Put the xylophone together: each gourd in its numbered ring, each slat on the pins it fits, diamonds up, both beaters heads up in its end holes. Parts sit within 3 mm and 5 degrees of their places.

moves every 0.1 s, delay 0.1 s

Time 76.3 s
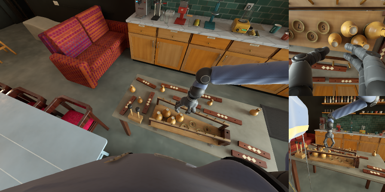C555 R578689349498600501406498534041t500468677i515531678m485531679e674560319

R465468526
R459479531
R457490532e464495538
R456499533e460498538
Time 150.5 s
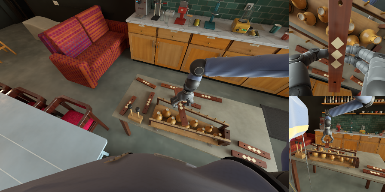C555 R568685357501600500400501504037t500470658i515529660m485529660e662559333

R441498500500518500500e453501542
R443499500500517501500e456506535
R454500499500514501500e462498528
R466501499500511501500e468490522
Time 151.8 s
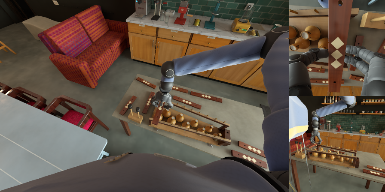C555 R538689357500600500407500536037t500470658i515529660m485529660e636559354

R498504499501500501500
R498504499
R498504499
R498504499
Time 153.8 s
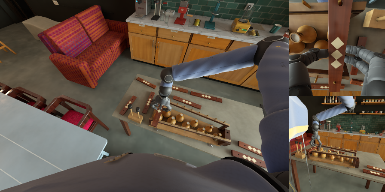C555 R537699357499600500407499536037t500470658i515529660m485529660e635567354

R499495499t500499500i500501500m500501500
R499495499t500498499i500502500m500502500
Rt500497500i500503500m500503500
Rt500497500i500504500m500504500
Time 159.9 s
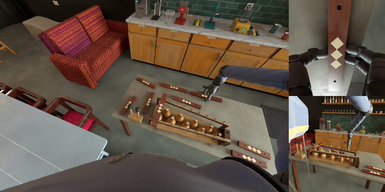C555 R662734411500600500532500595042t500467659i515531660m485531660e667581322

Ri500499500m500499500
Rt500505498i500497499m500498499
Rt500509496i500494497m500495497
Rt500512495i500491496m500491496
R499499499
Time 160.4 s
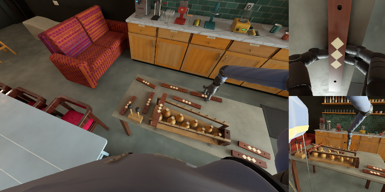C555 R662735411500600500532500595037t500470658i515529660m485529659e667582322

Rt500511496
R499497499
R499490499
R499481499
R497466498
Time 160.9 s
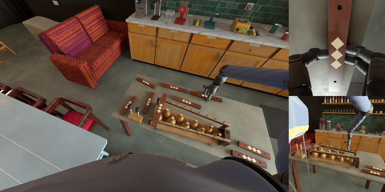C555 R662732410500600500532500595037t500470658i515529660m485529659e668580321

R495454497e511477493
R490447495e512472492
R485446492e512474490
R478447489e511476490
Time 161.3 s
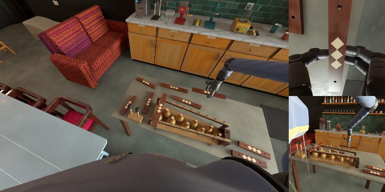C555 R658712409500600501532499595037t500470658i515529660m485529659e675568315

R473452486499499500500e509480491
R469459484499497500500e507482492
R468468483499494500500
R471477485499488500500
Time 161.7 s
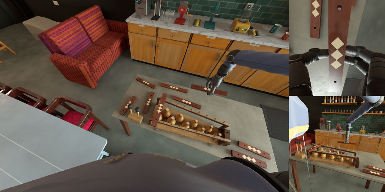C555 R649697404500600501530499596037t500470658i515529660m485529659e679561311

R474484487499483500500
R474488486499481500500
R471488485499481500500
R467489483500481500500e499494502
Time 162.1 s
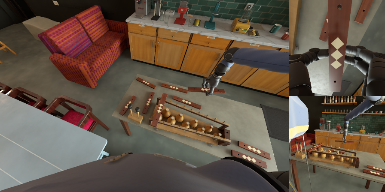C555 R638691398501600501506499600037t500470658i515529660m485529659e680558309

R463491481500481501500e498493504
R458493477499481501500
R453494475499481500500
R450495474500480500500
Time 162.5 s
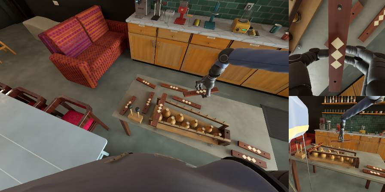C555 R622688390500600500479500598037t500470658i515529660m485529659e680555310

R449497473500480500500
R450496473499481500500e490499515
R449496473499481500500e487500518
R449496474499481500500e487499519
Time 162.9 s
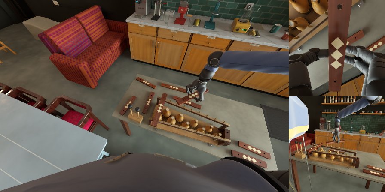C555 R599687378500600501449500586037t500470658i515529660m485529659e676555317

R449496473500481501500e485501519
R450497473500481500500e485503520
R450494473500481500500e481501523
R449497473499481500500e476503527
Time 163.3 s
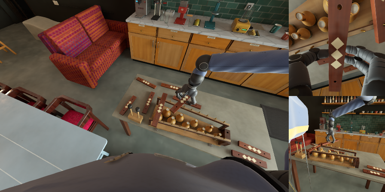C555 R582686368500600501430499571037t500470658i515529660m485529659e671555323

R449497473499481500500e476504527
R449496474499481501500e472505527
R452496474500481501500e472505527
R462497480500484500500
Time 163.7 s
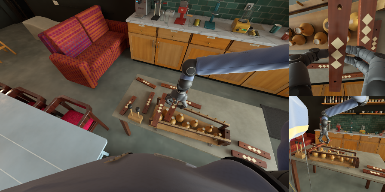C555 R561685357500600500413500549037t500470658i515529660m485529659e660556336

R473500485499489500500
R485504492499494500500
R492510494
R496508497
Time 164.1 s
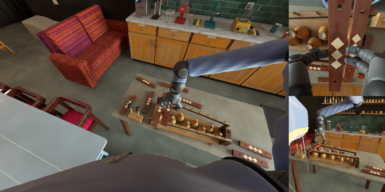C555 R552685352500600500407500536037t500470658i515529660m485529659e651555344

hold
R499498499
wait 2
R499501499
R499503499
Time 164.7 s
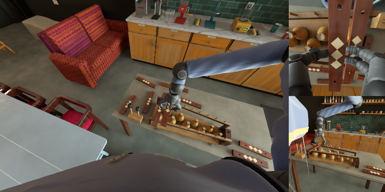C555 R551686352500600500407500536037t500470658i515529660m485529659e650557344

R499505498
R499504498500501500500
R499504498
R499504499
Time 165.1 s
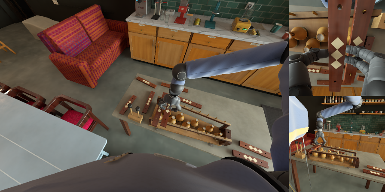C555 R551688352500600500407500537037t500470658i515529660m485529659e649559344

R499505499
R499504499
R499504499
R499504499
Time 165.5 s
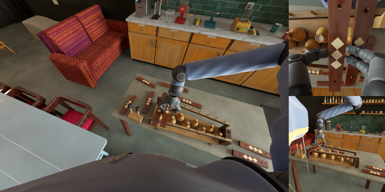C555 R551691351500600500407500537037t500470658i515529660m485529659e649561344

R499504499
R499503499
hold
hold
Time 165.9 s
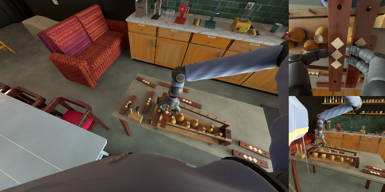C555 R551693352500600500407500537037t500470658i515529660m485529659e649563344

hold
Rt500506497i500495499m500496499
R498496499t500501500i500499500m500499500
R498495499t500499500i500501500m500501500
R499495499t500497500i500502500m500502500
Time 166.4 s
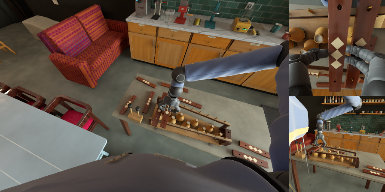C555 R551693351500600500407500537038t500469658i515529660m485530660e649562344

Rt500496500i500504499m500504499
Rt500495501i500505501m500504501
hold
Rt500498501m500502502
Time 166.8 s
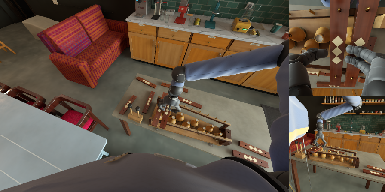C555 R551692352500600500407500537046t500465659i515533660m485533660e649562344

R499497499
R499490499
R499480501
R501469507e508477496
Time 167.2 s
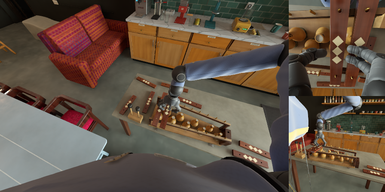C555 R551690351500600500407500537050t500463660i515535661m485535661e650560344

R504462514e511472494
R507468521500503500500e512478492
R509480524499507500500e510486493
R509491524499513500500
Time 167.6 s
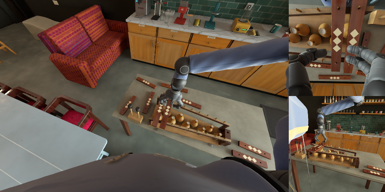C555 R554679358499600500408499540050t500463660i515535661m485535661e653552342

R508497522500517500500
R508503523500520500500
R510506527501520500500
R513509533501520499500
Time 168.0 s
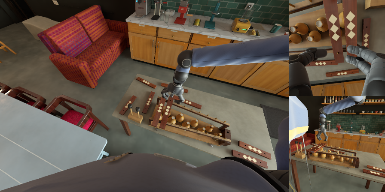C555 R557678367499600499419500558050t500463660i515535661m485535661e654552341

R514511537500520499500e500508500
R514513539500520500500e497507502
R515513540501520500500e497508502
R516512540501520500500e497511502
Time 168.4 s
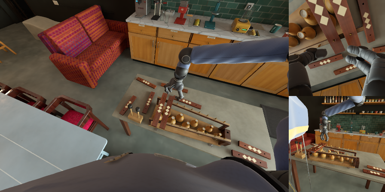C555 R564685384499600499442501581050t500463660i515535661m485535661e653556342

R515512539501520500500e497512502
R515512539501520500500e493512505
R515513539501520500500e493512505
R515513539501520500500e490512507
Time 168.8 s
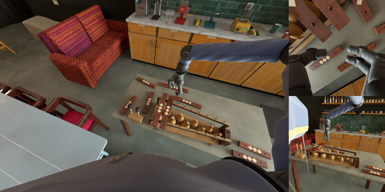C555 R570689399499600499464501593050t500463660i515535661m485535661e651559343

R515513539501520499500
R515511539501520499500
R514513538501520499500
R513512534502521500500
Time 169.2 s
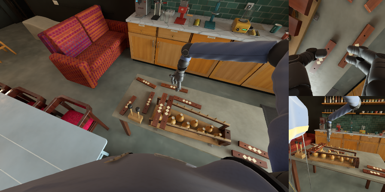C555 R577696418499600499497501600050t500463660i515535661m485535661e644565347

R511512527502520500500
R508510521501520499500e488512506
R506512517501519499500e486512508
R507522521501513499500
